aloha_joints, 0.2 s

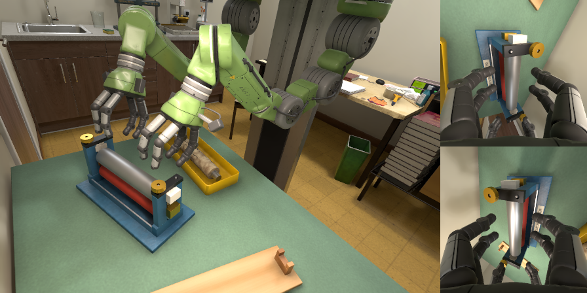R joints -1 15 58 55 143 126 -43, 671 -157 1028, 44 14 -89, -90 0 -44, 61, tips 19 -37 146, 18 40 146, -18 40 146, -18 -37 146. L joints -19 30 30 70 133 130 -30, 672 1 1026, 44 -14 -89, 90 0 44, 61, tips 18 37 147, 18 -40 146, -18 -39 146, -18 37 147. Torso joints 688. Base. Camera 955 312 1336, -72 -43 -54, -57 81 11
[-0.325, 0.532, 0.531, 1.221, 2.317, 2.264, -0.526, 0.48, 0.018, 0.037, 0.147, 0.018, -0.040, 0.146, -0.018, -0.039, 0.146, -0.018, 0.037, 0.147, -0.014, 0.260, 1.006, 0.961, 2.497, 2.204, -0.746, 0.48, 0.019, -0.037, 0.146, 0.018, 0.040, 0.146, -0.018, 0.040, 0.146, -0.018, -0.037, 0.146, 0.688, 0.000, 0.000, 0.000]

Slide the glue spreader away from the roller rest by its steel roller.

[-0.334, 0.506, 0.659, 1.210, 2.179, 2.451, -0.649, 0.48, 0.018, 0.037, 0.146, 0.018, -0.039, 0.146, -0.018, -0.038, 0.146, -0.018, 0.037, 0.147, 0.004, 0.244, 1.124, 0.937, 2.408, 2.356, -0.848, 0.48, 0.019, -0.038, 0.147, 0.018, 0.038, 0.146, -0.018, 0.038, 0.146, -0.018, -0.037, 0.146, 0.688, 0.000, 0.000, 0.000]
